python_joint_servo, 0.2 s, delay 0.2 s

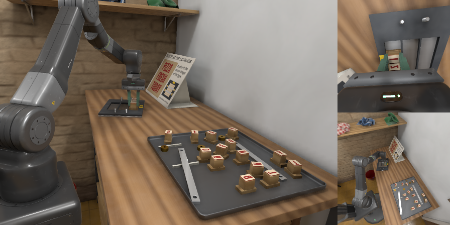R joints -44 48 64 0 68 -17, 537 375 40, 0 -1 -100, -88 48 0, 29. Torso joints 444. Base. Camera 78 -677 365, 51 80 -31, 85 -52 5
arm.servo_j([-0.775, 0.846, 1.112, -0.006, 1.189, -0.288])
arm.gripper.move(0.029)
torso.move(0.444)
base.move(0.000, 0.000, 0.000)

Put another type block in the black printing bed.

arm.servo_j([-0.775, 0.845, 1.113, -0.005, 1.189, -0.288])
arm.gripper.move(0.040)
